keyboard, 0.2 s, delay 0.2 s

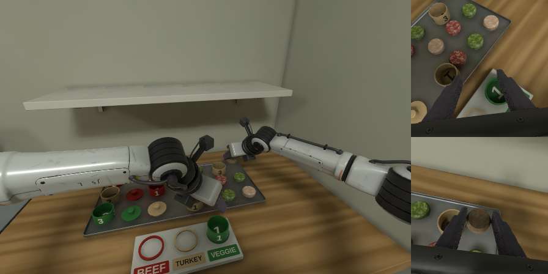R 114 384 657, -24 64 73, 95 0 31, 48. L 14 370 375, 30 83 48, 84 0 -54, 68. Base. Camera 466, 0 41 91, 100 0 0

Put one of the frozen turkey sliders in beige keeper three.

R> a22 f2 s2 q2 x5 L> a17 f11 w27 k3 q2 j1
